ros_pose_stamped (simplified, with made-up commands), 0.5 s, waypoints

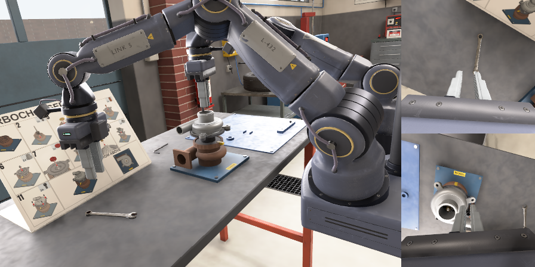R 443 145 219, -1 0 -100, -31 95 0, 8. L 509 481 138, 0 -1 -100, 43 -90 1, 22. Base. Camera -55 775 394, 61 -73 -32, -78 -61 -10
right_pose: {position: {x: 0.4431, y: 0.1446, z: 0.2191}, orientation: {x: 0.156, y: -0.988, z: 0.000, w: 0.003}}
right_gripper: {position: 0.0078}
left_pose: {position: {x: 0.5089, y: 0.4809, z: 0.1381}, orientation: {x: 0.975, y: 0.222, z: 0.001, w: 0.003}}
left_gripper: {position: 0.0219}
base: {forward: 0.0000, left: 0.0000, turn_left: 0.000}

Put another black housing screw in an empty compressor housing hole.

right_pose: {position: {x: 0.4453, y: 0.1574, z: 0.1589}, orientation: {x: 0.190, y: -0.982, z: -0.003, w: 0.001}}
right_gripper: {position: 0.0004}
left_pose: {position: {x: 0.5091, y: 0.4804, z: 0.1382}, orientation: {x: 0.975, y: 0.222, z: 0.000, w: 0.003}}
base: {forward: 0.0000, left: -0.0001, turn_left: 0.000}
